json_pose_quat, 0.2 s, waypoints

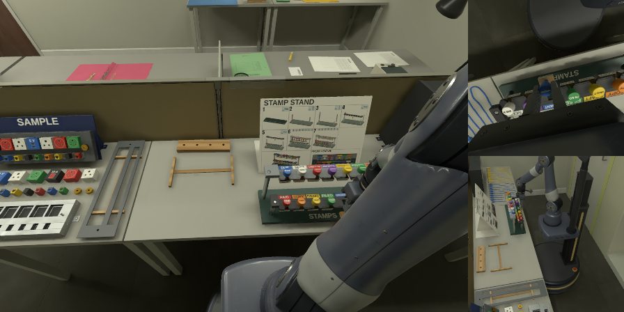R 289 -227 123, 0 0 -100, -4 100 0, 22. Head -3 50. Camera 17 149 717, 64 -3 -77, -5 -100 0
{"arm": {"position": [0.289, -0.227, 0.123], "rotation": [0.000, 0.018, -1.000, 0.000], "gripper": 0.022}, "head": [-0.051, 0.871]}

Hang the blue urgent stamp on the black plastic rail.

{"arm": {"position": [0.317, -0.227, 0.120], "gripper": 0.000}, "head": [-0.054, 0.872]}
